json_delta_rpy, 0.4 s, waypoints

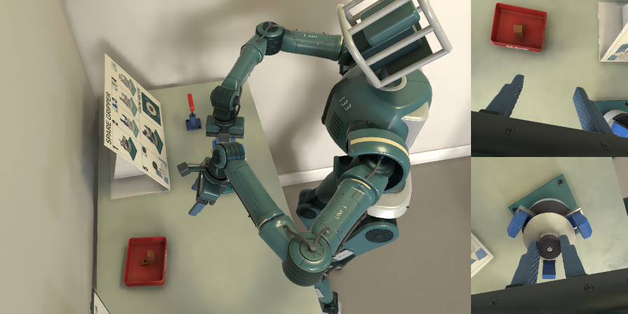R 442 66 1006, 0 0 -100, -100 -10 0, 29. L 479 300 1055, 44 7 -89, 15 -99 0, 70. Base. Camera 249 908 2006, 12 -63 -77, -98 -18 -1

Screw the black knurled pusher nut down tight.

{"right": {"position": {"x": -0.1, "y": 0.0, "z": 0.2}, "rotation": {"roll": 0.1, "pitch": -0.5, "yaw": 0.0}, "grip": 0.40}, "left": {"position": {"x": -0.2, "y": 0.0, "z": 0.1}}, "base": {"forward": -0.3, "left": 0.0, "turn_left": 0.0}}
